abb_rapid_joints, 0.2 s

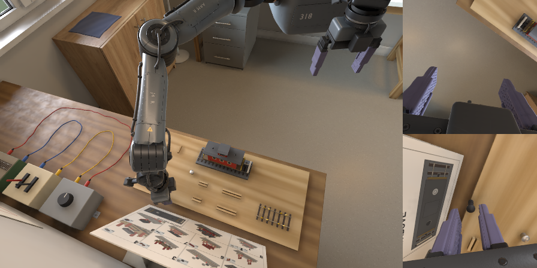R joints 86 54 -117 58 -62 14 -1, 522 -547 866, 1 0 -100, -99 -15 -1, 28. L joints 141 4 -104 113 -58 42 -154, 316 -55 1201, 0 0 -100, 0 -100 0, 94. Torso joints 618. Base. Camera 773 -367 1611, -56 -7 -83, 1 100 -9
T_ROB_R: MoveAbsJ [85.8,53.8,-116.9,57.7,-62.1,13.6,-0.6], vmax, fine, tool0;
T_ROB_R: g_MoveTo 27.9;
T_ROB_L: MoveAbsJ [140.8,3.7,-103.6,113.2,-57.6,42.2,-154.1], vmax, fine, tool0;
T_ROB_L: g_MoveTo 94.0;
Set_torso [617.9];
Set_base [0.0,0.0,0.0];

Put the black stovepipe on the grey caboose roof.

T_ROB_R: MoveAbsJ [85.3,53.5,-116.9,57.3,-61.8,13.7,-0.5], vmax, fine, tool0;
Set_base [0.0,0.1,0.0];
